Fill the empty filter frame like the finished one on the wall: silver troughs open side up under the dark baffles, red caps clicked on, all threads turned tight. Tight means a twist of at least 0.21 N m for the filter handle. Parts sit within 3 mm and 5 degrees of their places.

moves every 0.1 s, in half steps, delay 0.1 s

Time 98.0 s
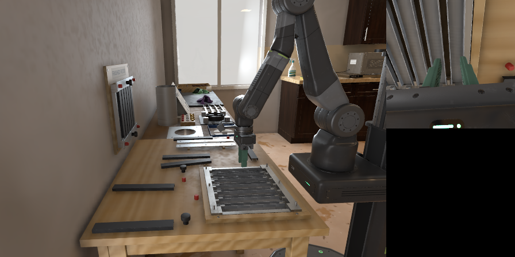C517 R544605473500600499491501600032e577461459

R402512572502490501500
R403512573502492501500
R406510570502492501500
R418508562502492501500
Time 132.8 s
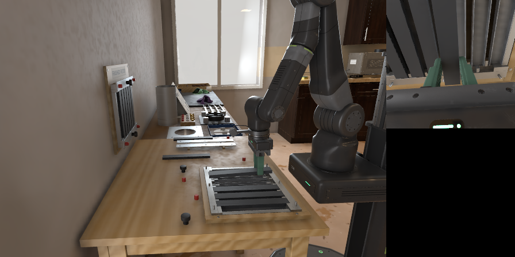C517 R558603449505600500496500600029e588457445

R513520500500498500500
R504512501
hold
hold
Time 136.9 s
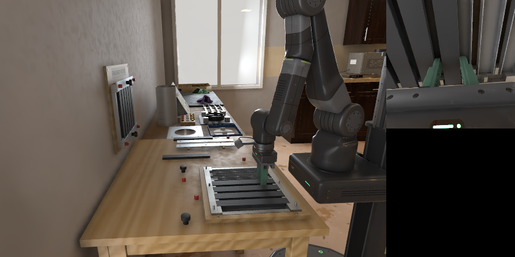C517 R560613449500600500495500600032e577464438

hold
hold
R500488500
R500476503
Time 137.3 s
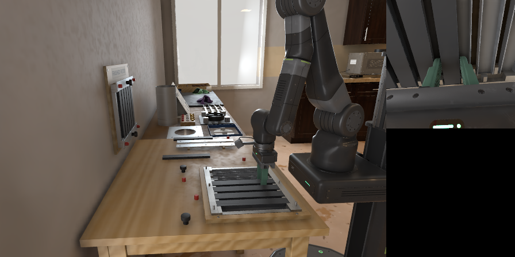C517 R560614449500600500495500600032e576464439

R498462509
R492458516
R476470532
R461490551500500500508
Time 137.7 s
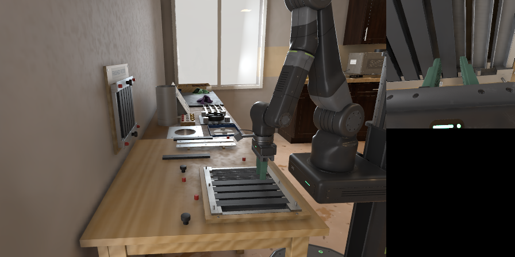C517 R559606451500600500495500600032e585459444

R444502571
R433506584
R428508593
R425508596
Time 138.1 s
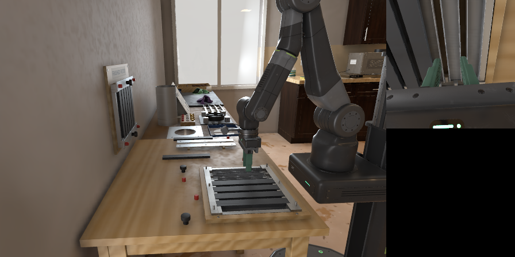C517 R547605465500600499495501600040e579461454

R425508596
R424508595
R424508595
R425508596
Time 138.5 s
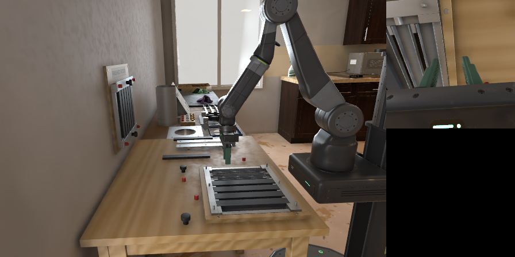C517 R531607486501600499495501600040e568467467

R426506595
R429506589
R439506577
R452504561
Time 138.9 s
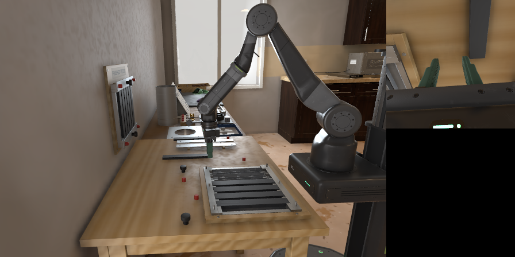C517 R514609507501600499495501600040e559475479

R468502541
R482500524
R492498509
R499498502
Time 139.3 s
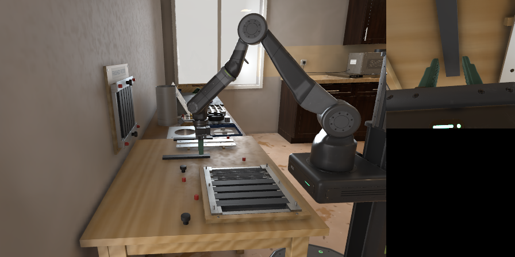C517 R506610517501600500495500600040e555480485

hold
hold
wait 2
R501498496
R502498494
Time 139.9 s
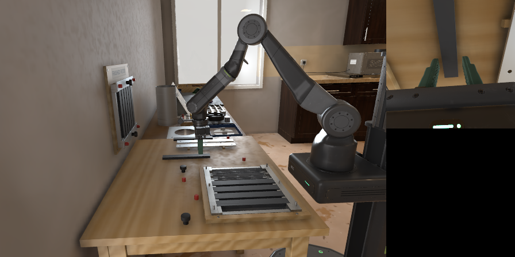C517 R506610518500600500495500600040e555480485

hold
R501498498
hold
R501500498
R503510500
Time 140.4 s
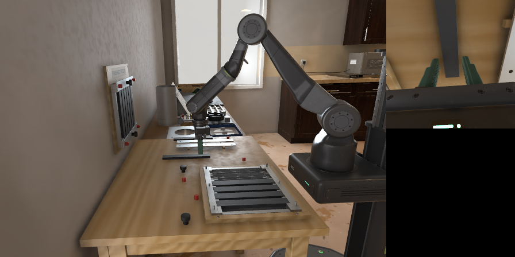C517 R505610517500600500495500600040e555480485

R503520500
R501524498
R501522498
R501512498
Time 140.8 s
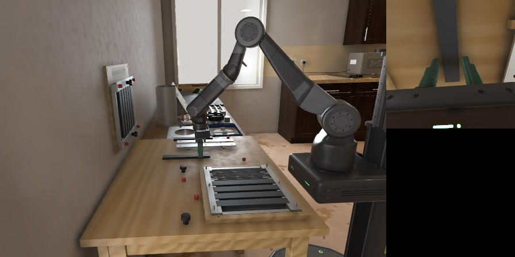C517 R505614517500600500495500600040e553482485

hold
hold
R503498500500500500460
hold
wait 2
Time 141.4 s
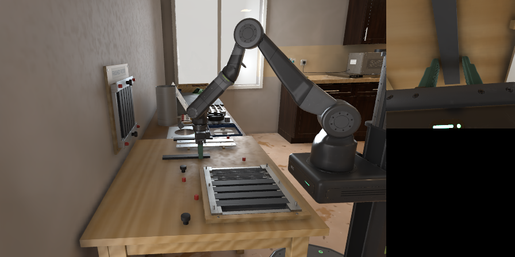C517 R506616517500600500495500600040e552483486

hold
hold
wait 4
R501488498
R501474498
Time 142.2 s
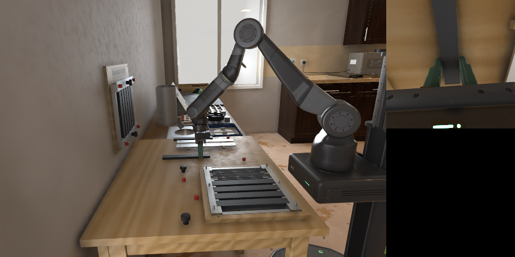C517 R506616517500600500495500600029e552483486

R504454495
R512444489
R527450473
R544468453
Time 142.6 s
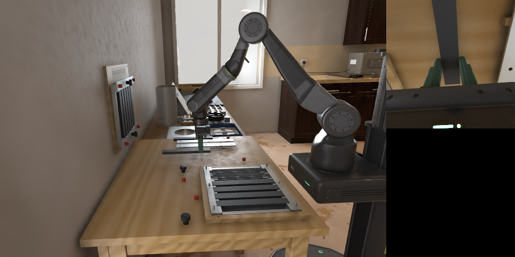C517 R507607516500600500495500600029e557478484

R561482433500500497500
R575492419
R582496414
R584494411
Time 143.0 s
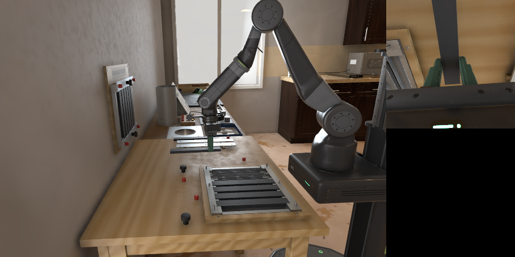C517 R519603503502600500495500600029e566469476

R585494410500500497500
R585496410
R583496410500500497500
R584494411
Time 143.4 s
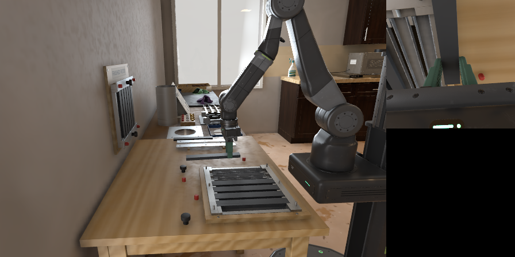C517 R538602483503600501495500600029e576462465

R580496416498500499500
R571498424497500497500
R556508442
R539518459
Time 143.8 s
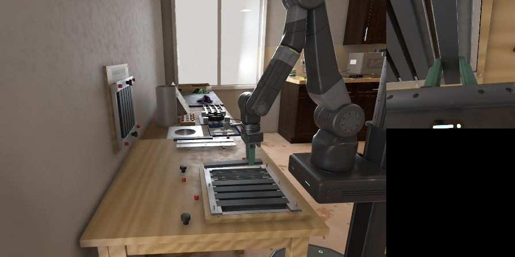C517 R555601465504600501495500600029e586457454

R521522478
R509522492500500500500
R501514498
hold
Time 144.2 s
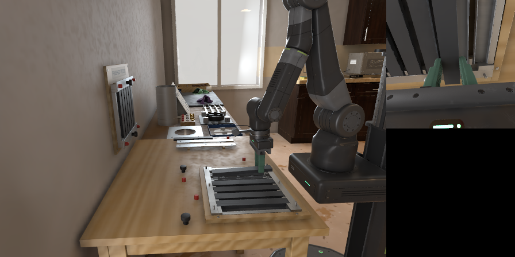C517 R561606459505600500495500600029e583459449

hold
hold
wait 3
R500500503
hold
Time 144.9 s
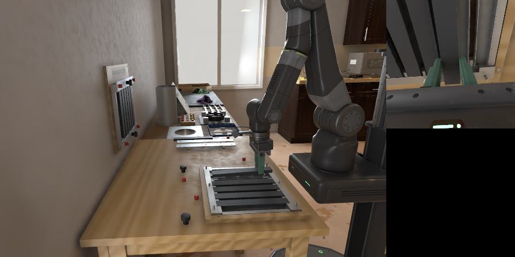C517 R560606459505600500495500600029e583459449

hold
hold
R500508500
R498516499
R498516499501500498500
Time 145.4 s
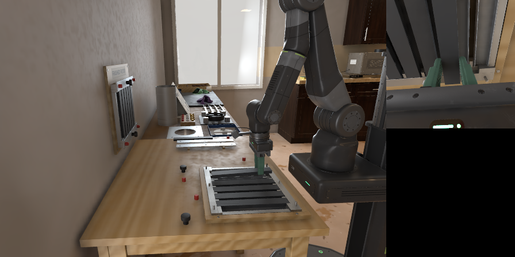C517 R560608459505600500495500600029e581460449

R500510500500500497500
R499506502
R497506500
R497510500501500506500
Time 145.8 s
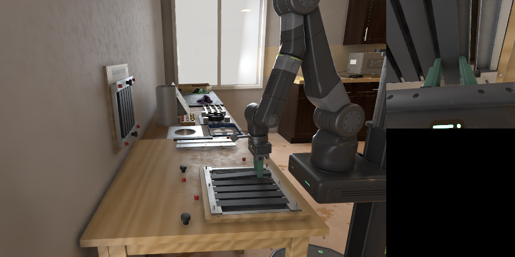C517 R560610459506600500495500600029e577462448

R500512500501500508500
R503510500499500507500
R503508500499500507500
hold
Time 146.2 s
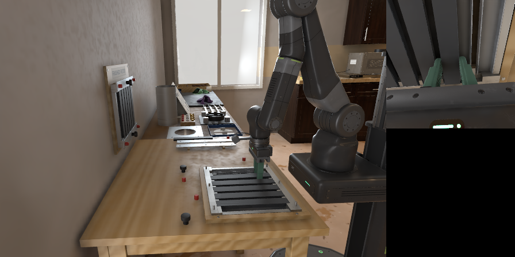C517 R560613459501600500495500600029e575464447

hold
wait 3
R502500501500500500510
R502500501500500500503
hold
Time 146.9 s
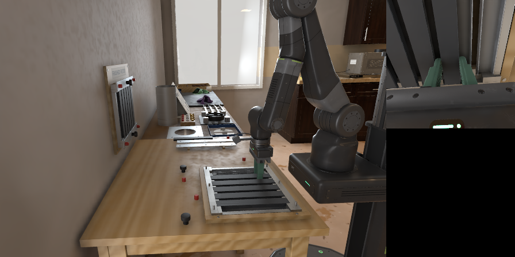C517 R560613459500600500495500600029e574464447

hold
hold
hold
hold
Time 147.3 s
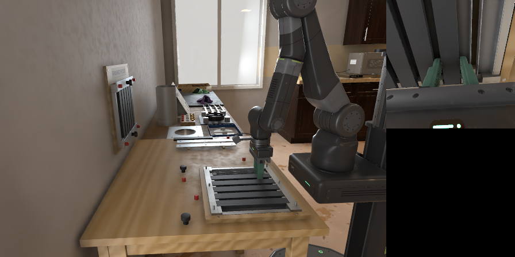C517 R560613459500600500495500600032e574464447

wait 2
R500488500
R502474501
R499462507
R495458519
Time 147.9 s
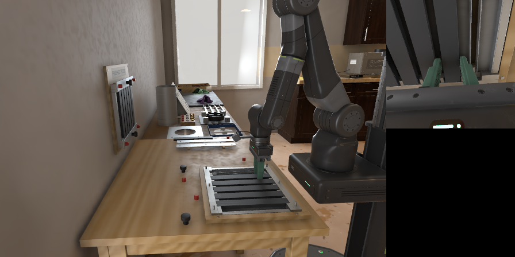C517 R560611459500600500495500600032e578462448

R485472540
R476490563500500500508
R466500588
R459504606
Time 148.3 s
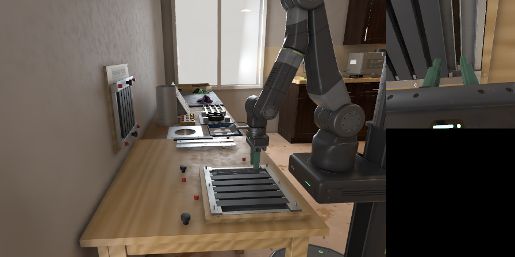C517 R556605468500600500495500600032e583458456

R457506615
R457506618
R457504618
R457504618
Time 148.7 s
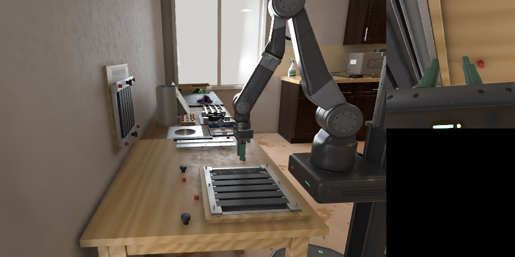C517 R547606492500600499495501600040e576462471

R457506618
R457506618
R455506616
R455504616
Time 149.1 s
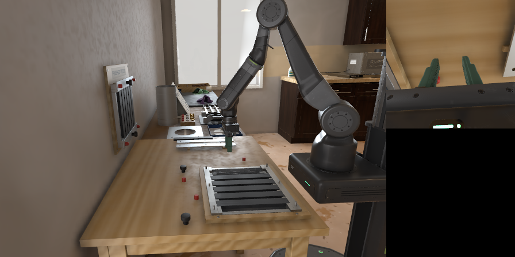C517 R537607518500600499495501600040e571468486

R457504615
R457504615
R457504615
R457504615
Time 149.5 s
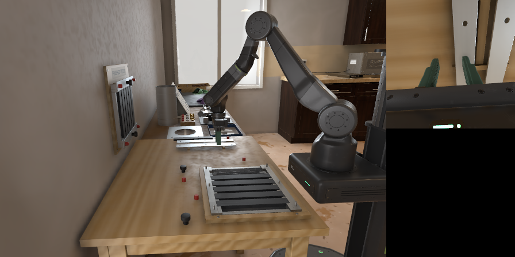C517 R527608544500600499495501600040e566477501

R458504613
R460504607
R466504594
R473502576
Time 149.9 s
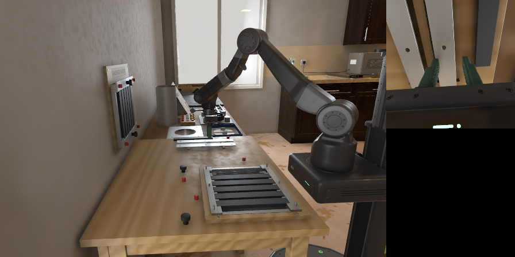C517 R517609569500600499495501600040e561490515

R481500552
R489498529
R497498513
hold
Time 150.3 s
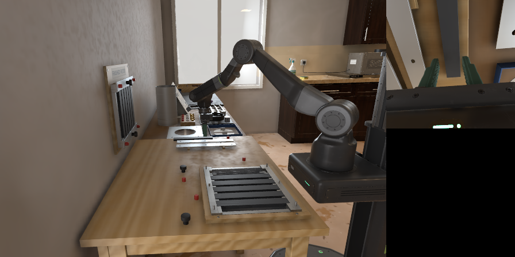C517 R512610582500600500495500600040e559498521

hold
hold
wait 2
R503496497
hold
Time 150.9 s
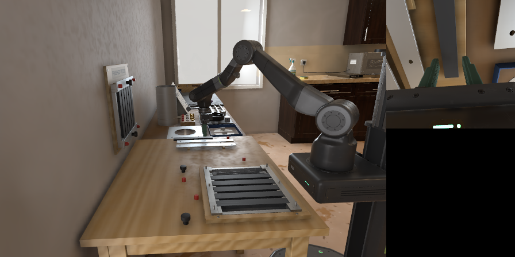C517 R512610583500600500495500600040e559499521

hold
hold
R503510497
R503520497
R500524497
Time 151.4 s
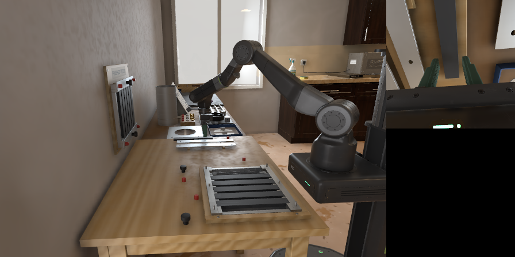C517 R513612582500600500495500600040e558499521

R501522498
R501514498
hold
hold
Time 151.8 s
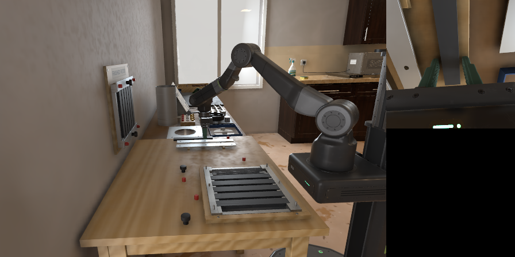C517 R512616582500600500495500600040e557502522

R501496498500500500460
hold
hold
hold
hold
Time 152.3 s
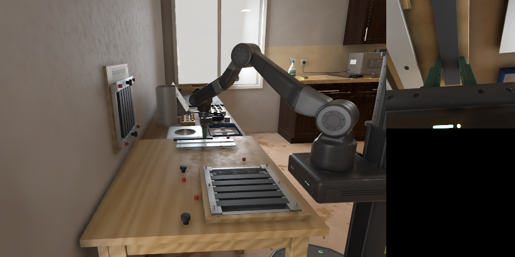C517 R512616582500600500495500600029e557502522

hold
R503486497
R503474497
R504454493
R507442485
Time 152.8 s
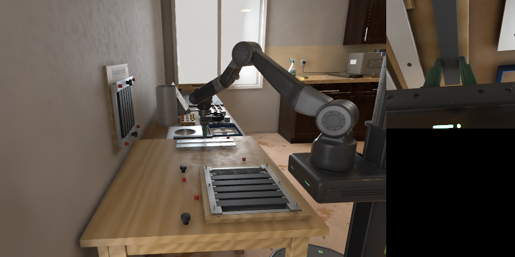C517 R513612582500600500495500600029e558500522

R515450463
R524470440
R535484414
R544490396500500497500
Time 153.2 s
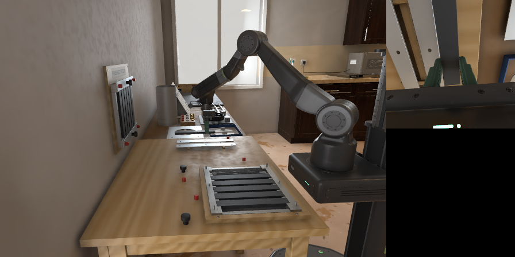C517 R516603572500600500495500600029e562490516

R548494389
R548496386
R549496385
R549494385498500499500
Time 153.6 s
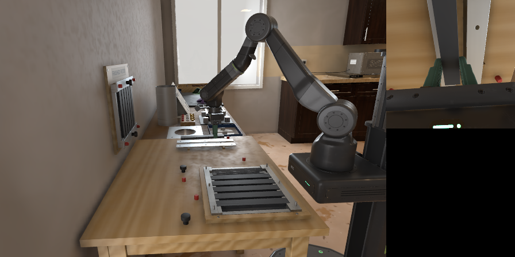C517 R527603548501600500495500600029e567477503

R549496385500500497500
R549496385
R549496385
R548496386498500499500
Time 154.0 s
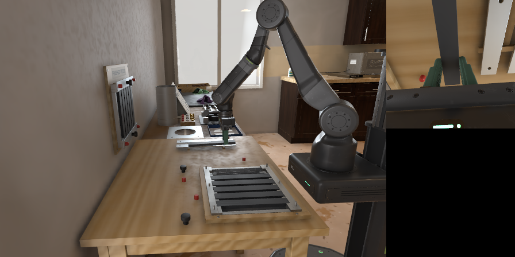C517 R537602522503600501495499600029e573467488

R548496386
R549496385498500499500
R549496385
R548496386498500499500
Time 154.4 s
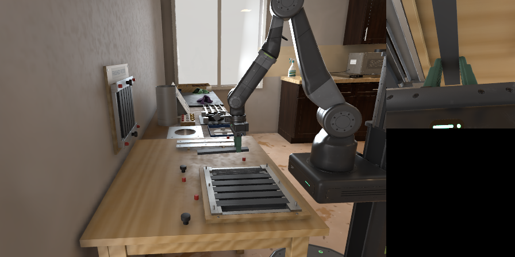C517 R548602497504600501495499600029e579461474

R545496392
R539498403498500499500
R531508425
R523518447
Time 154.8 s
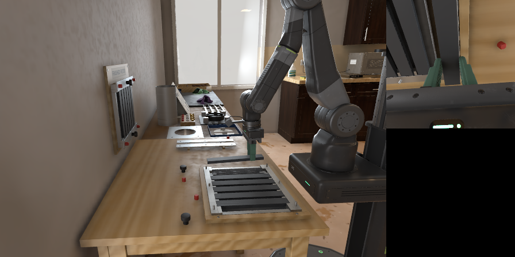C517 R557601475504600501495499600029e586457461

R511522471
R505522488
R501514498
R500504500
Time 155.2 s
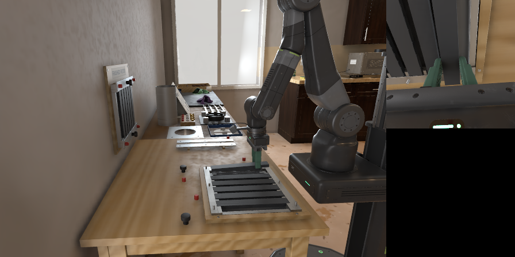C517 R560606469505600500495500600029e582459456

hold
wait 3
R499500502
hold
hold
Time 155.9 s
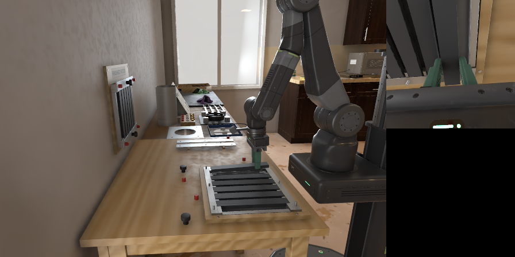C517 R560606469505600500495500600029e581459456

hold
R500508500
R500516500
R499518502501502498500
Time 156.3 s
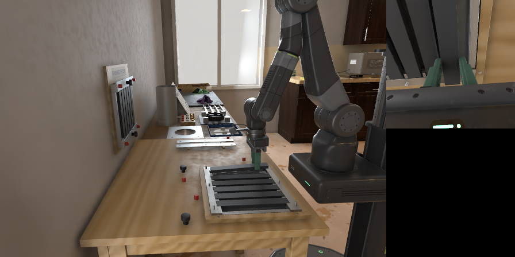C517 R559608469505600500495500600029e580460456

R499512502500502497500
R497508500
R497506500
R500508500499500504500
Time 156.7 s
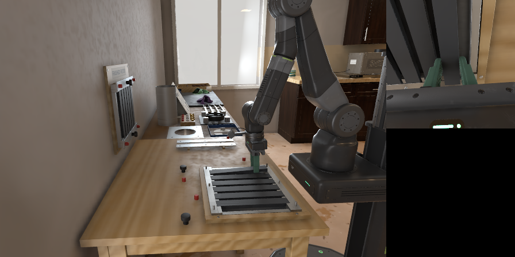C517 R559611470506600500496500600029e575462455

R502512501501500508500
R503512503501498508500
R502508501499498507500
R502502501
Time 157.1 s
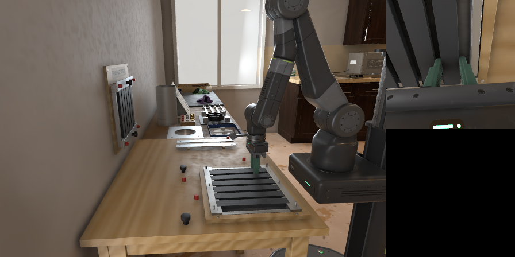C517 R559613470501600500495500600029e572464455

hold
hold
R500500500500500500510
R500500500500500500503
hold
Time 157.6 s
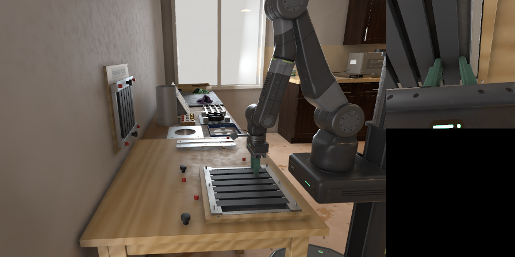C517 R559613470500600500495500600029e572464455

hold
hold
hold
hold
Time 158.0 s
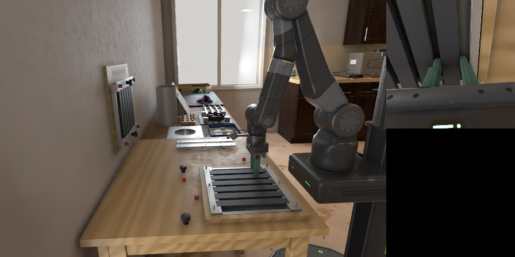C517 R559613470500600500495500600032e572464455

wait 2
R502488501
R502474501
R498462506
R492458516
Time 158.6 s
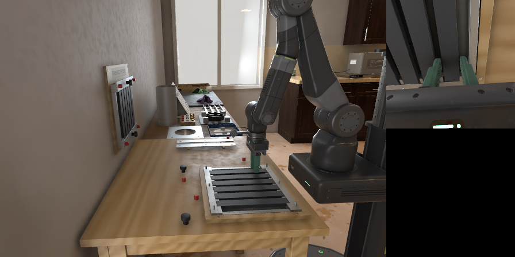C517 R559610470500600500495500600032e576462456

R478470539
R463490560500500500518
R448502582
R438504597
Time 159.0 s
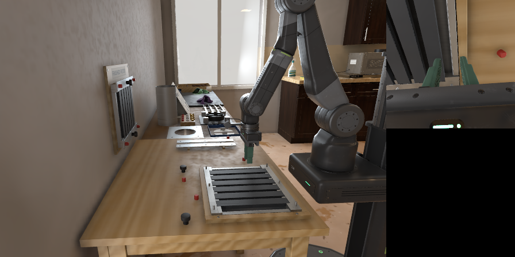C517 R552605480500600499495501600033e581459462

R434506604
R433506606502502501500
R433506606
R433506606
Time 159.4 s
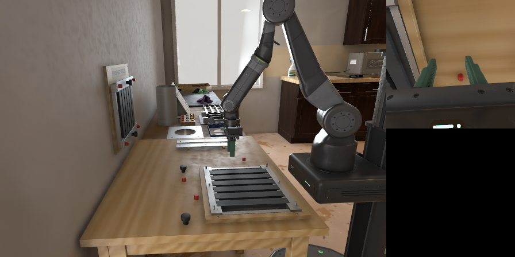C517 R537606503500600499496501600050e573465476

R433506606
R433506606
R434504604503502500500
R437504601
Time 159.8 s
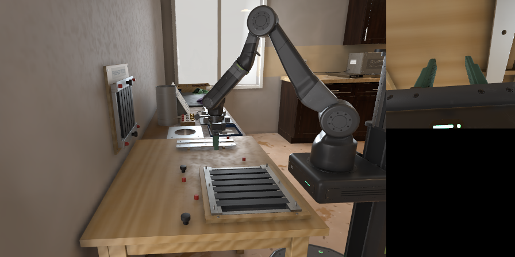C517 R522608527500600499496501600050e565473489

R446504587
R457504571
R470500545
R484500526
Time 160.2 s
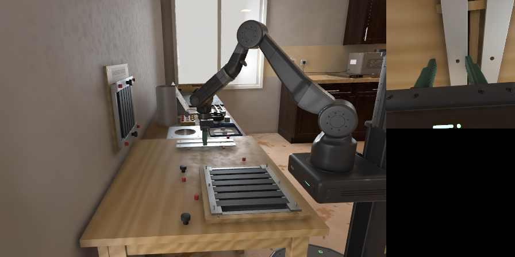C517 R511609545500600500497500600050e558483500

R494498511
hold
R501498498
hold
hold
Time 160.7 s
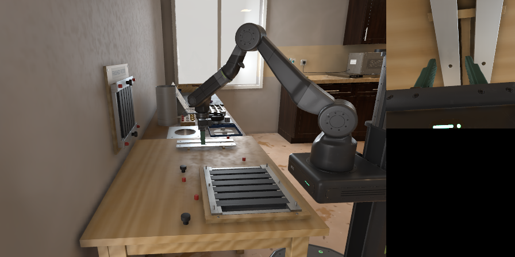C517 R509609548500600500497500600050e557485502

hold
R503498497
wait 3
R504506498
R504516498
R504520498
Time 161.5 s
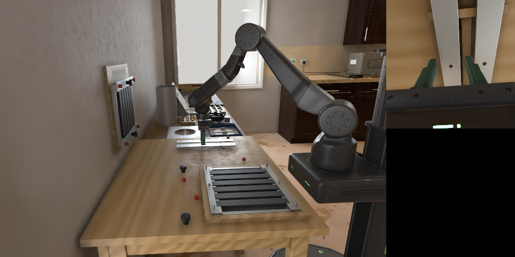C517 R509610547500600500497500600050e557485502

R503516497
R501508498
R501502498
hold
